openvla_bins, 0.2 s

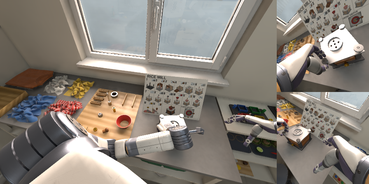R 469 191 567, -43 70 57, -17 -68 71, 96, tips 15 -12 123, 21 106 124, 4 106 125, -13 107 122, -28 104 102. L 153 236 653, 1 72 69, 21 68 -71, 29, tips 15 -25 124, 24 -69 126, 6 -69 125, -10 -40 66, -22 -39 60. Base. Camera 753, 0 -72 -69

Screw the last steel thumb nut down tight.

128 128 128 128 128 128 255 128 128 128 128 128 128 128 128 128 128 128 128 128 128 128 128 128 128 128 129 129 54 128 126 128 128 130 128 128 130 128 128 128 128 128 128 128 128 128 128
